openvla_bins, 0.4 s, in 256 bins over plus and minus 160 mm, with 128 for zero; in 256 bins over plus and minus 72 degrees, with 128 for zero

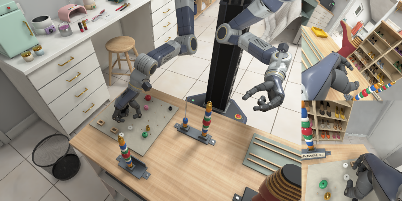R -87 83 777, 17 85 49, -95 27 -14, 19, tips 17 23 106, 17 71 107, 6 43 74, -10 40 66, -21 40 59. L 330 7 624, -91 41 -4, -32 -65 68, 21, tips 16 -21 125, 15 -72 125, 7 -44 74, -10 -40 66, -22 -39 60. Base. Camera 652, -9 -70 -71

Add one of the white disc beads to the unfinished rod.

128 131 130 128 128 128 52 128 128 128 128 128 128 128 128 128 128 128 128 128 128 128 128 128 128 128 128 128 57 128 128 128 128 128 128 128 128 128 128 128 128 128 128 128 128 128 128
